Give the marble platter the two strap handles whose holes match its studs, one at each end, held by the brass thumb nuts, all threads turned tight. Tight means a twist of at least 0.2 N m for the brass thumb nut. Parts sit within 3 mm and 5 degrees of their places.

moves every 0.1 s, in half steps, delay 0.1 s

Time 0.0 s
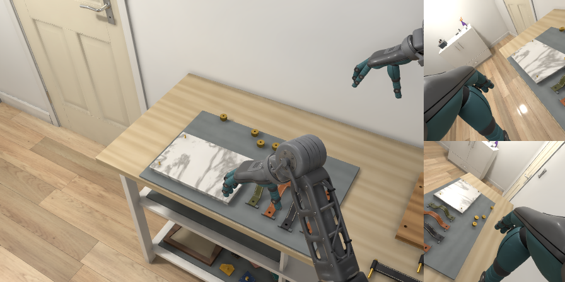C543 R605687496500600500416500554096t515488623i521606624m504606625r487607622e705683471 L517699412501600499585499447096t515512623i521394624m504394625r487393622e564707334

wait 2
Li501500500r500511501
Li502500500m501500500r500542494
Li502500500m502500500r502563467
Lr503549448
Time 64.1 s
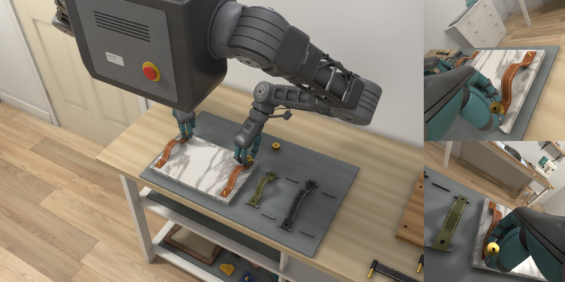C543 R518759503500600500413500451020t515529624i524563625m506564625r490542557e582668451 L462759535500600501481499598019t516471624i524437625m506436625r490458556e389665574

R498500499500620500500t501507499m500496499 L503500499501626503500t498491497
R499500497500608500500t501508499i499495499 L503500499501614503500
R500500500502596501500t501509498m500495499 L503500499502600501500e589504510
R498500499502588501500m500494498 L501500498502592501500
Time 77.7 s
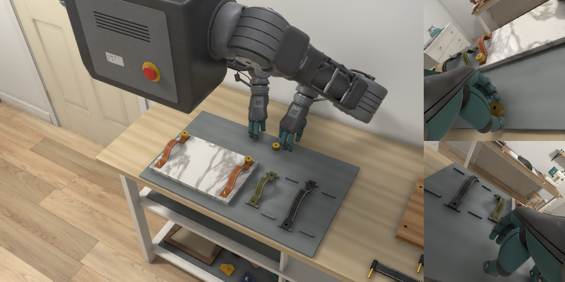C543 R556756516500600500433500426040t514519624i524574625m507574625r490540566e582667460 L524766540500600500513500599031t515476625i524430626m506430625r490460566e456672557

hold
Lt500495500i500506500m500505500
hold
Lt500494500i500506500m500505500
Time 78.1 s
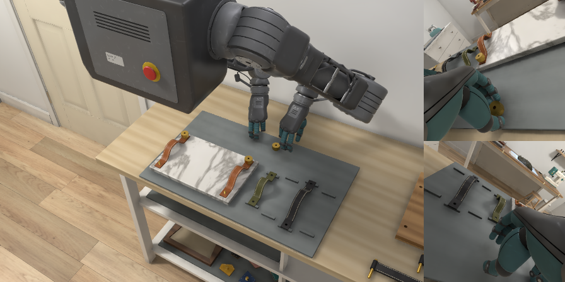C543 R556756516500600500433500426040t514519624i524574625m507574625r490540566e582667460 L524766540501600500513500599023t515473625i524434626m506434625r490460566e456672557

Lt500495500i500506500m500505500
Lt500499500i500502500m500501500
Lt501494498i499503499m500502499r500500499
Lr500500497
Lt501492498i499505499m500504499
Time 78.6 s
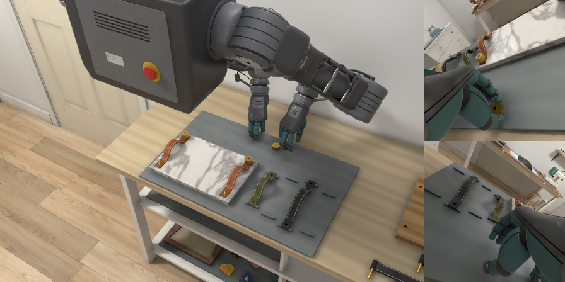C543 R556756516500600500433500426040t514519624i524574625m507574625r490540566e582667460 L524766540500600500513500599020t515471624i524436626m506436625r490460564e456672557

Lr500500497
Lr500500497
hold
hold
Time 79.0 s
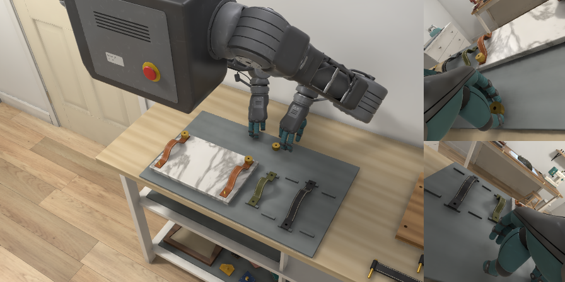C543 R556756516500600500433500426040t514519624i524574625m507574625r490540566e582667460 L524766540501600500513500599020t515471624i524437626m506436626r490460561e456672557

L498492499r500499499
R497500501 L495482497500496500500
R489500508500494500500 L481464493500486500500
R477502515500486500500 L463450485500474500500
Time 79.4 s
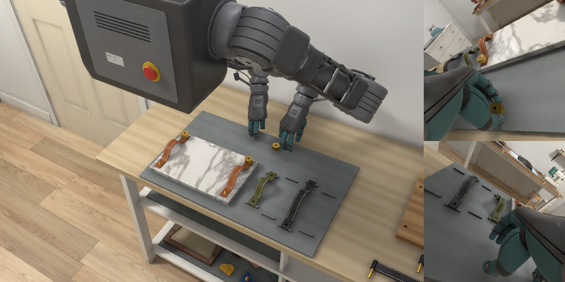C543 R555756516500600500434500425040t514519624i524574625m507574625r490540566e581668460 L523762539501600501509499600020t515471624i524437626m506436626r490459560e450673561

R460504525500478500500e484506541 L439446475499460502500e380500562
R451506531500472500500 L424448468497450501500
R451510531500470500500 L411458459498440499500
R460516525500476500500 L398470453498432499500
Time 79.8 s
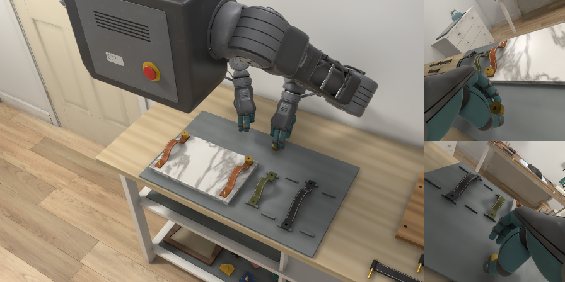C543 R546757522500600500448500414040t514519624i524574625m507574625r490540566e577670469 L508752534500600501475499597020t515471624i524437626m506436626r490459560e424673572

R475514514500486500500 L389482445498426499500
L387492444498422499500
R499502502 L389498445498422499500
R500500500 L392500447498426499500
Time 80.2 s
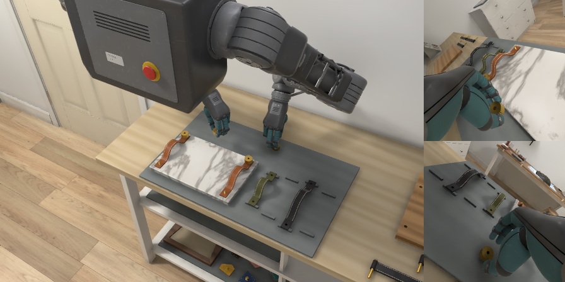C543 R543759524500600500454500411040t514519624i524574625m507574625r490540566e574671473 L485750523500600501428499570020t515471624i524437626m506436626r490459560e390672568

L399500451498432499500
L409500458498438499500
L416502462500442500500
L418504463500444500500e412472421
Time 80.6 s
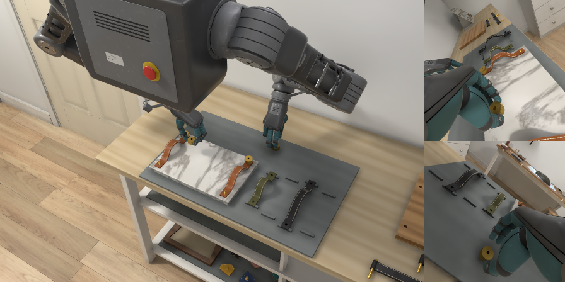C543 R543759524500600500454500411040t514519624i524574625m507574625r490540566e574671473 L466749514500600500405500530020t515471624i524437626m506436626r490459560e365668552

L418504463500444500500e425466428
L420504463500444500500e433462425
L423510465502446501500e443466419
L430520466502452501500e457474422
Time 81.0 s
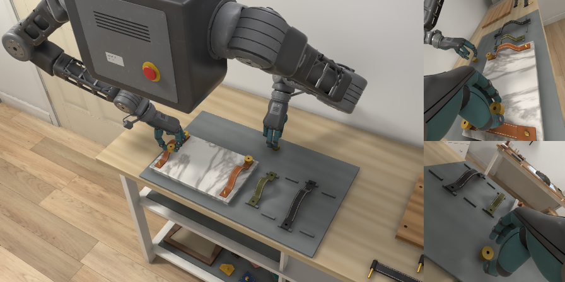C543 R543759524500600500454500411040t514519624i524574625m507574625r490540566e574671473 L450750507500600499400500491020t515471624i524437626m506436626r490459560e351661536

L449526476502466501500
L472524485500480500500
L490514497
L498506499
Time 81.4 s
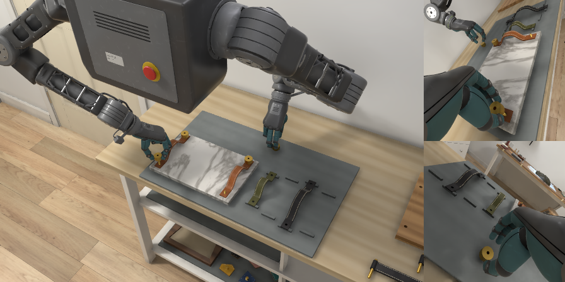C543 R543759524500600500454500411040t514519624i524574625m507574625r490540566e574671473 L443754503500600499403500474020t515471624i524437626m506436626r490459560e347659528

hold
L500500500
hold
R500502500
R500506500t501503500i500497500m500497500
R501512498t501504500i500496500m500496500
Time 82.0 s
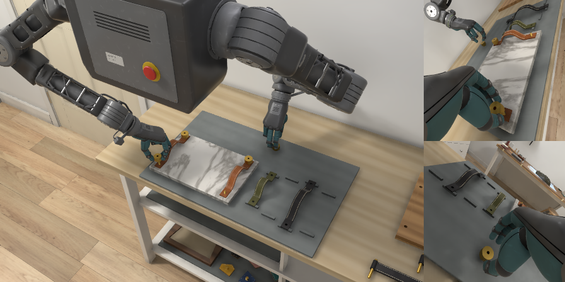C543 R543759524500600500454500411040t515519624i524574625m507574625r490540566e574671473 L442754503500600500403499475020t515471624i524437626m506436626r490459560e347659528

R501518498t500501500i499500500m499500500
R500522500t500505500i499498500m500498500r500500498
R500522500t500500501i499500500m500499500r500499500 Lt500493498i499505498r500499499
R500518500t500504500i500497500m500497500r500500499
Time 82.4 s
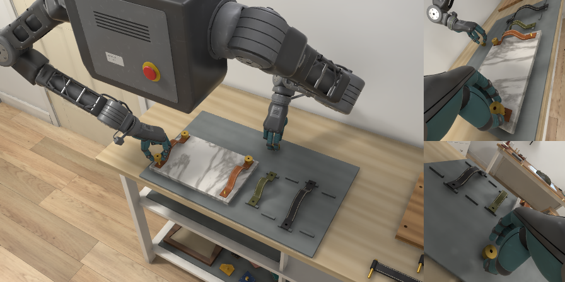C543 R543763524500600500454500411032t515524624i523571625m506571625r490540565e572672474 L442754503500600500403499475020t515471624i524437626m506436626r490459560e347659528

R500512500t500501500i501500500m500500501r500500501
Rt500500499i501499500
Rt500499500
R500500500t500503500i500497500m500495499
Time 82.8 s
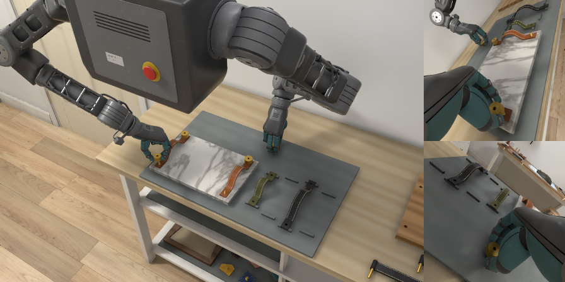C543 R543765524500600500454500411031t515524624i524570625m506570626r490540566e571673474 L442754503500600500403499475020t515472624i524437626m506436626r490458559e347659528

Rt500509500i500490500m500494499
Rt500504500i500493500m500494499
Rt500504500i500495500m500498500
Rt500503499i499500499
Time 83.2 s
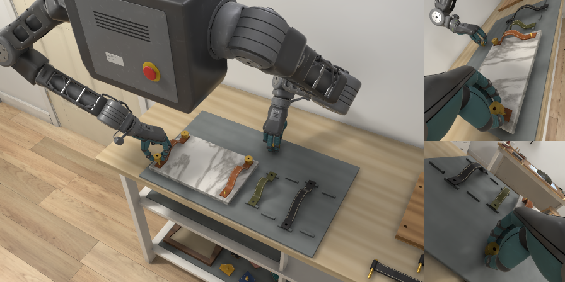C543 R543765524500600500454500411021t515528625i524563626m506566625r490540566e571673474 L442754503500600500403499475020t515472624i524437626m506436626r490458559e347659528

Rt501506498i499499499m500498499r500500497
hold
Rt500506499i500497500m500497499r500500497
Rt500505499r500500497
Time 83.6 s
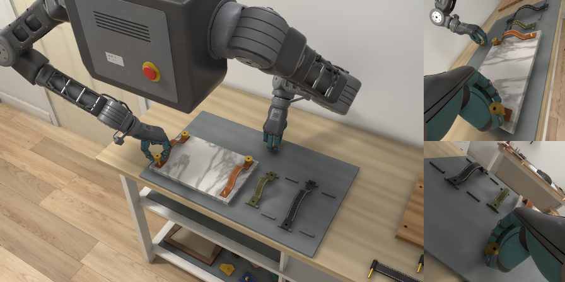C543 R543765524500600500454500411021t515530624i524564625m506566625r490540563e571673474 L442754503500600500403499475020t515472624i524437626m506436626r490458559e347659528

hold
hold
R498492499500498500500i499497499r500501498
R496480495500496500500
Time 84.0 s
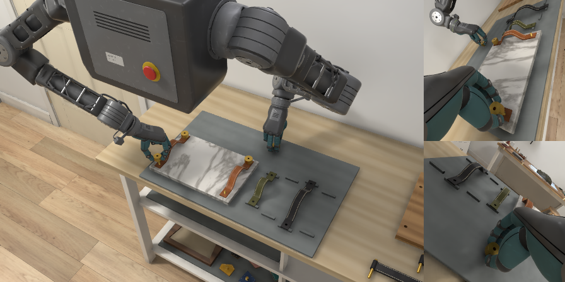C543 R543764524500600500454500411020t515529624i524564626m506566625r490541560e571673474 L442754503500600500403499475020t515472624i524437626m506436626r490458559e347659528

R485462481500488500500 Lt501493499m500504498
R469446464500480500500
R448436440500466500500
R431436420500454500500
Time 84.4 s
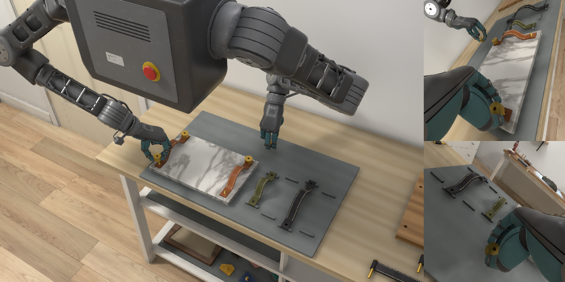C543 R537754517500600500467500405020t515529624i524564625m506566625r490541559e576670469 L443754503500600500403499475020t515472625i524437625m506437625r490458559e347659528

R418450406500446500500e512494481
R414468400497442501500
R412484399497440501500
R411494401499440502500
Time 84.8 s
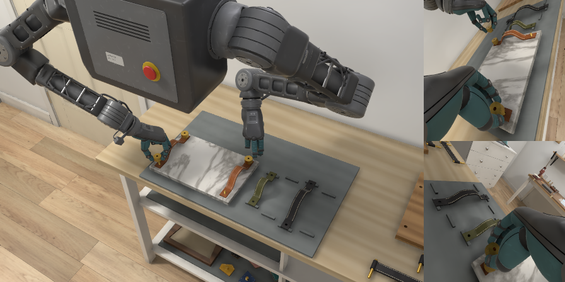C543 R520747497500600500508500400020t515529624i524564625m506566625r490541559e576671466 L443754503500600500403499475020t515472625i524437625m506437625r490458559e347659528

R411502401499442502500e467520533
R416510405500446500500e460514556
R431524420500452500500e453516557
R445534436497462501500e449524534
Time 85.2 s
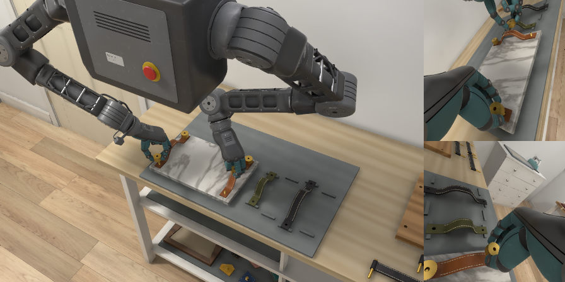C543 R503749478500600501545501411020t515529624i524564625m506566625r490541559e568675475 L442754503499600500403499475020t515472625i524437625m506437625r490458559e347659528

R466534458497476501500e460524516
R482524477500488500500
R495514493500496500500
hold
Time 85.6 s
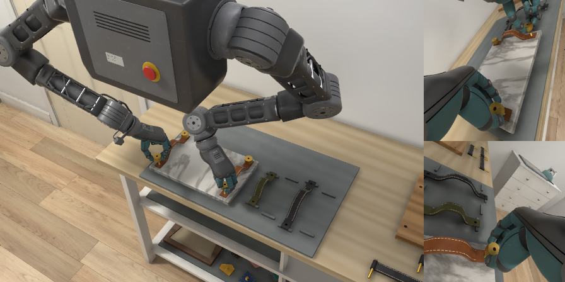C543 R498755472500600500556500417020t515529624i524564625m506566625r490541559e563679477 L443754503500600500403499475020t515472625i524437625m506437625r490458559e347659528

hold
hold
hold
Le496498478
Le491494457
